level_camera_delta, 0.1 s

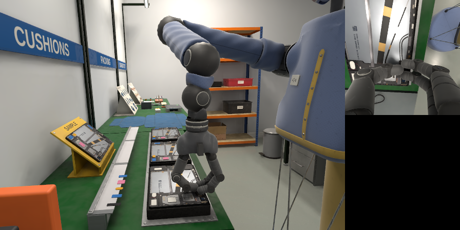R 61 324 567, 0 100 0, 100 0 8, 0, tips 0 -9 158, 15 6 159, -15 7 159. Base. Camera 1163, -1 18 98, 100 3 0

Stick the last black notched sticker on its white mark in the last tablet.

R501510500t500500500i500500500m500499500 B500500500
